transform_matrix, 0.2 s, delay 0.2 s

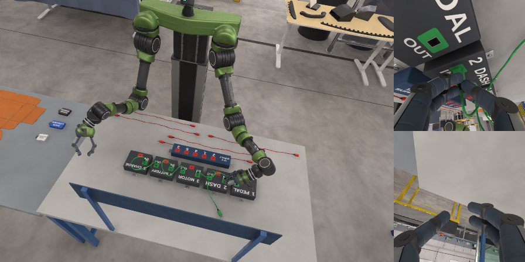R 709 -359 164, 68 11 -72, -43 86 -28, 27, tips 0 -23 146, 12 21 147, -12 21 146. L 619 400 82, -16 -57 -81, 87 -47 15, 0, tips 0 11 144, 12 -3 145, -12 -5 145. Base. Camera 1242 272 1203, -63 -8 -78, -22 97 8
right matrix: -0.590 -0.431 0.683 0.709 -0.501 0.859 0.109 -0.359 -0.633 -0.278 -0.722 0.164; gripper: 0.027; thumb: 0.000 -0.023 0.146; index: 0.012 0.021 0.147; middle: -0.012 0.021 0.146
left matrix: 0.466 0.870 -0.164 0.619 0.678 -0.469 -0.565 0.400 -0.569 0.152 -0.808 0.082; gripper: 0.000; thumb: 0.000 0.011 0.144; index: 0.012 -0.003 0.145; middle: -0.012 -0.005 0.145
base: 0.000 0.000 0.000

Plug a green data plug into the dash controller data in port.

right matrix: -0.590 -0.431 0.682 0.710 -0.501 0.859 0.109 -0.359 -0.633 -0.277 -0.723 0.163; thumb: 0.000 -0.023 0.145
left matrix: 0.458 0.871 -0.177 0.614 0.682 -0.472 -0.558 0.397 -0.570 0.135 -0.811 0.065; thumb: 0.000 0.005 0.143; index: 0.012 -0.002 0.145; middle: -0.012 -0.002 0.144
base: 0.000 0.000 -0.001
